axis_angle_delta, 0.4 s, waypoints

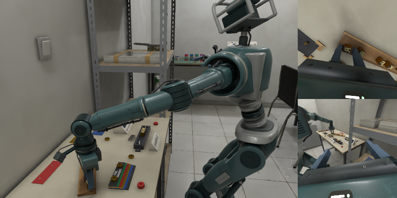R 331 -311 286, 30 95 -7, 93 -28 26, 110. L 325 712 30, 0 -1 -100, 87 -49 1, 32. Base. Camera -199 1143 534, 52 -79 -31, -84 -55 -1

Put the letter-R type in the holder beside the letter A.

left position: 0.0 0.0 0.0; rotation: 0.00 -0.02 -1.00 0.5; gripper: 1.2
